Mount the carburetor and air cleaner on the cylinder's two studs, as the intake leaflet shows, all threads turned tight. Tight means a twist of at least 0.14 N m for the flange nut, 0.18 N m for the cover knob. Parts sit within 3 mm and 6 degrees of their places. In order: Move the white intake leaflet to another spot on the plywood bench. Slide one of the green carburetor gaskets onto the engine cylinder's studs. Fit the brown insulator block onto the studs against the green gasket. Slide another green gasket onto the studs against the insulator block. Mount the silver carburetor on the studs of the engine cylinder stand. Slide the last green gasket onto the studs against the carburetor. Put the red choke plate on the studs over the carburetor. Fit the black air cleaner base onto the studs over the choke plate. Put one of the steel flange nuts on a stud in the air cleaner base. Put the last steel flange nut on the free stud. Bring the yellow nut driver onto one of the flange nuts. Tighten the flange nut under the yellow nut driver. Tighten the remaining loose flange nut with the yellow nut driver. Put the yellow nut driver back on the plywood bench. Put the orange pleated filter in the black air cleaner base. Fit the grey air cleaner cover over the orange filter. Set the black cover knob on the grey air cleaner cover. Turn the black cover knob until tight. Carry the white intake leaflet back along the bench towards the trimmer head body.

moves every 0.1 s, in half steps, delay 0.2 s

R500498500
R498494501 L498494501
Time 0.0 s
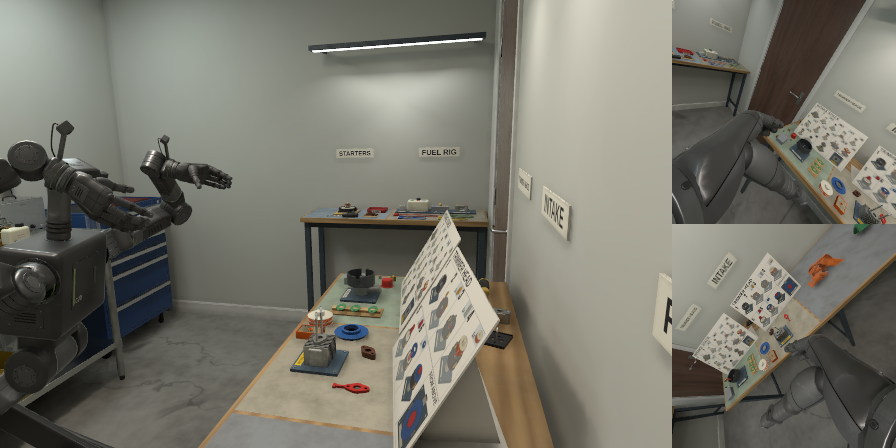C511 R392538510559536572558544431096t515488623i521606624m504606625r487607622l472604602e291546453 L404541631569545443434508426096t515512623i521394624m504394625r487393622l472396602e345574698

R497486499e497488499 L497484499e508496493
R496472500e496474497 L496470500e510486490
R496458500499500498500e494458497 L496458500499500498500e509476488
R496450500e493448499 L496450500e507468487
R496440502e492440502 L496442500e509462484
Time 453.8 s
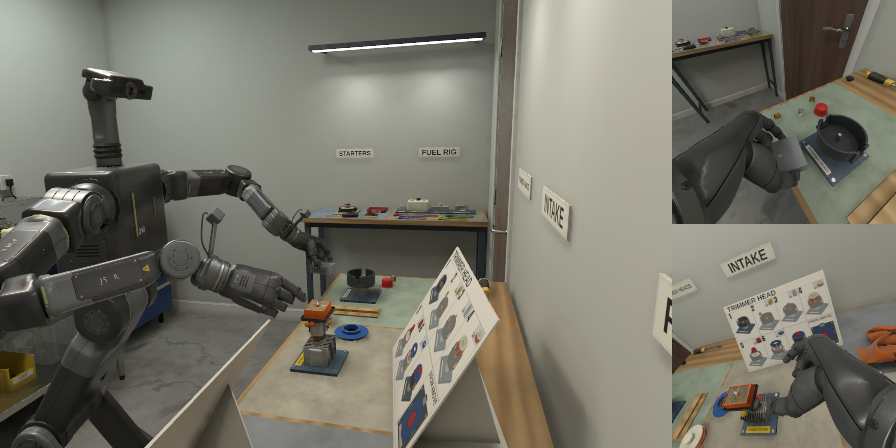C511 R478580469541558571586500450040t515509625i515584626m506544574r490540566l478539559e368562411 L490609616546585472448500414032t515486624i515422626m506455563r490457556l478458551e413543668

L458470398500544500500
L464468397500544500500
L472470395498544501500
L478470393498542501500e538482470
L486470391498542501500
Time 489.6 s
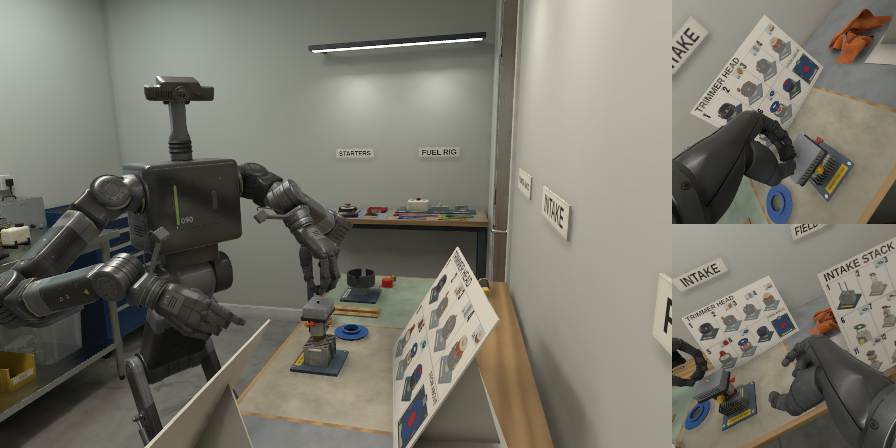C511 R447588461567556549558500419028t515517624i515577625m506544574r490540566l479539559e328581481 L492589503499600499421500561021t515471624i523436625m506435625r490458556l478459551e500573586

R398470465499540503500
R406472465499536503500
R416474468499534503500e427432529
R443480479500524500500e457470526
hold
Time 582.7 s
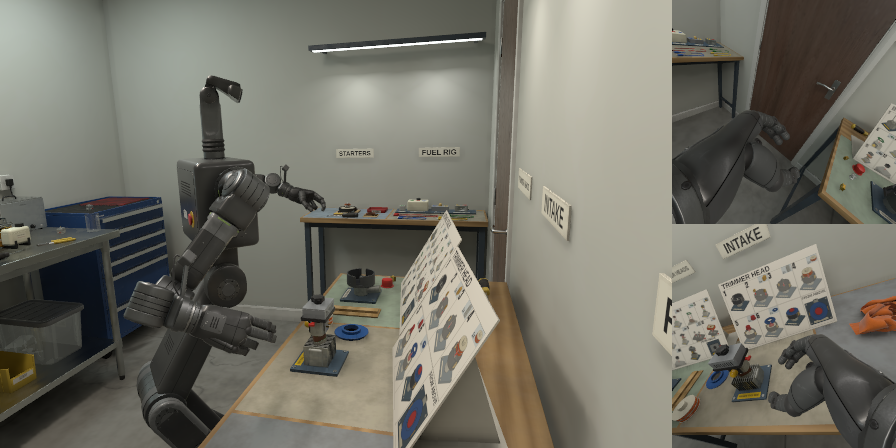C511 R463600471541557571587500450045t515516624i524576625m506576625r490540566l478539559e401599517 L483580720550557435421500439045t515483624i523423625m506423625r490459566l479461560e363547725

hold
hold
hold
hold
hold
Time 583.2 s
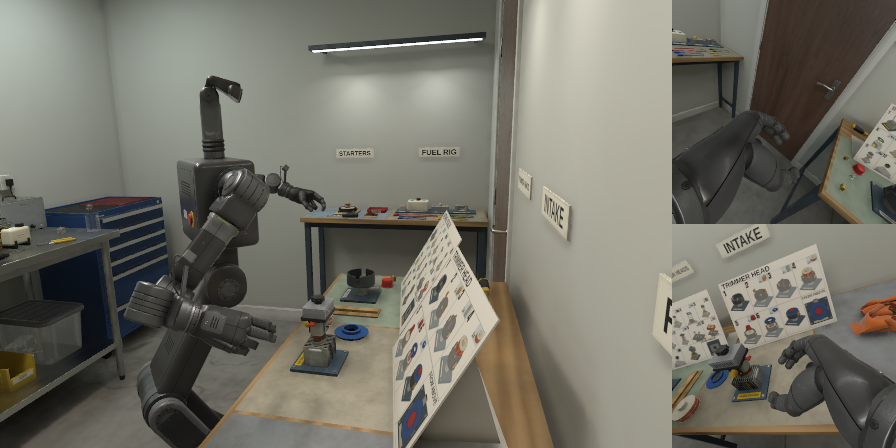C511 R463600471541557571587500450045t515516624i524576625m506576625r490540566l478539559e401599517 L483580720550557435421500439045t515483624i523423625m506423625r490459566l479461560e363547725

done
